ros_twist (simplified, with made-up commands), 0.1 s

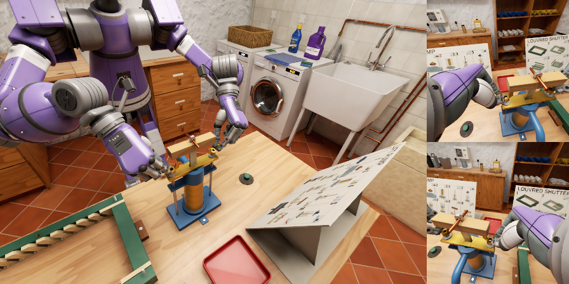R 574 -68 235, 5 50 -87, 99 -11 0, 0, tips 17 37 124, 17 50 125, 6 45 63, -10 44 55. L 572 93 235, 6 -50 -87, -99 -13 0, 0, tips 17 -38 124, 16 -51 125, 6 -45 63, -10 -43 56. Base. Camera 877 -166 572, -61 48 -63, 58 81 5

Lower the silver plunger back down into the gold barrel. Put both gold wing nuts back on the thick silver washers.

right_twist: {linear: {x: 0.000, y: 0.000, z: 0.000}, angular: {x: 0.00, y: 0.00, z: 0.00}}
right_gripper: {position: 0.000}
right_thumb: {thumb_x: 0.000, thumb_y: 0.000, thumb_z: 0.000}
right_index: {index_x: 0.000, index_y: 0.000, index_z: 0.000}
right_middle: {middle_x: 0.000, middle_y: 0.000, middle_z: 0.000}
right_ring: {ring_x: 0.000, ring_y: 0.000, ring_z: 0.000}
left_twist: {linear: {x: -0.002, y: 0.004, z: -0.007}, angular: {x: 0.00, y: 0.00, z: 0.00}}
left_gripper: {position: 0.001}
left_thumb: {thumb_x: 0.000, thumb_y: 0.000, thumb_z: 0.000}
left_index: {index_x: 0.006, index_y: -0.014, index_z: 0.011}
left_middle: {middle_x: 0.000, middle_y: 0.000, middle_z: 0.000}
left_ring: {ring_x: 0.000, ring_y: 0.000, ring_z: 0.000}
cmd_vel: {linear: {x: 0.000, y: 0.000}, angular: {z: 0.00}}
